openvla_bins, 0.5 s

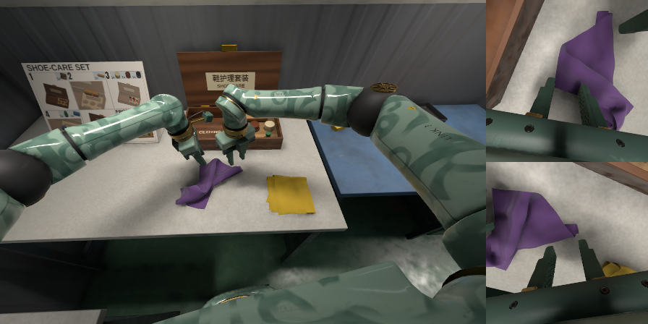R -22 -12 601, -1 62 79, 83 -44 35, 34. L -143 -16 617, 23 54 81, 28 76 -59, 34. Base. Head -12 52. Camera 1348, 0 -61 -79

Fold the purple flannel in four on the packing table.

128 132 134 128 130 129 79 128 128 128 128 128 128 80 128 128 128 128 128
